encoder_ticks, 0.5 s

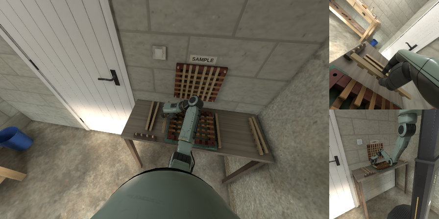R joints 18 28 84 54 -103 -81, 650 4 89, 16 22 -96, 18 95 25, 2, tips 19 41 148, 22 71 150, 8 54 76, -14 52 67. Torso joints 619. Base. Head 1 49. Camera 108 2 796, 65 1 -76, 2 -100 0
2247,2364,3002,2658,876,1124,2,19,41,148,22,71,150,8,54,76,-14,52,67,619,0,0,2048,2063,2606

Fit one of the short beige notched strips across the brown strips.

2353,2374,2951,2699,828,1049,0,21,53,145,23,60,146,8,53,76,-14,52,67,619,0,0,2048,2063,2608
